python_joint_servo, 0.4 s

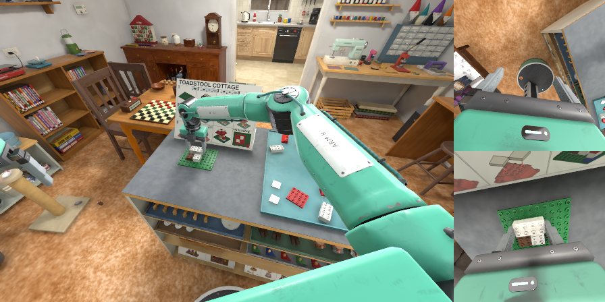R joints 94 4 -114 55 -72 73 73, 726 -4 37, -1 0 -100, -43 -90 0, 63. L joints 110 77 -86 124 108 -107 73, 416 380 264, -1 0 -100, 39 -92 0, 110. Torso joints 624. Base. Camera 136 -16 560, 71 -16 -68, -22 -98 0
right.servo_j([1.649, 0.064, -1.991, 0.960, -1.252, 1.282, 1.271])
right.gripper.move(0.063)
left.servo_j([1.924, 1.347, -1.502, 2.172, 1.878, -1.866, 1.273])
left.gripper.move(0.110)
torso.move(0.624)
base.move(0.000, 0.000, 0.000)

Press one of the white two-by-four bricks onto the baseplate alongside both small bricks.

right.servo_j([1.656, 0.068, -1.999, 0.995, -1.268, 1.262, 1.304])
right.gripper.move(0.053)
